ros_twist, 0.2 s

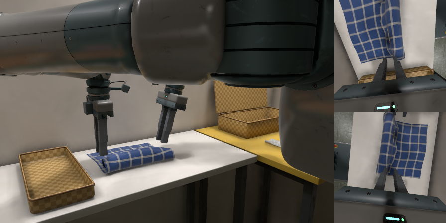R 660 15 65, 1 26 -97, 100 -1 0, 24. L 666 234 61, 0 0 -100, -100 2 0, 24. Base. Camera -124 472 363, 83 -51 -21, -52 -85 0

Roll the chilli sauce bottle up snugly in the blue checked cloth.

right_twist: {linear: {x: 0.003, y: -0.015, z: 0.046}, angular: {x: 0.00, y: 0.00, z: 0.00}}
right_gripper: {position: 0.024}
left_twist: {linear: {x: 0.007, y: 0.014, z: 0.044}, angular: {x: 0.00, y: 0.00, z: 0.00}}
left_gripper: {position: 0.024}
cmd_vel: {linear: {x: 0.000, y: 0.000}, angular: {z: 0.00}}
